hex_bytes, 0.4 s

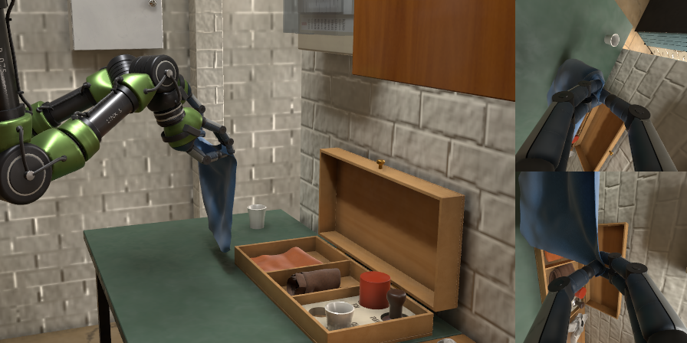R -70 279 1419, 71 47 52, 38 -88 28, 0, tips 0 -5 145, 12 2 148, -12 0 147. L -142 271 1612, 47 81 35, 58 -58 57, 0, tips 0 0 144, 12 -6 149, -12 -3 146. Base. Camera 586, 0 23 97, 100 0 0

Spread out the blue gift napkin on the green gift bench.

807806803800800800FFF8008008008008008008008008007CC7EC7F1769796496FFF800800800800800800800800800800800800
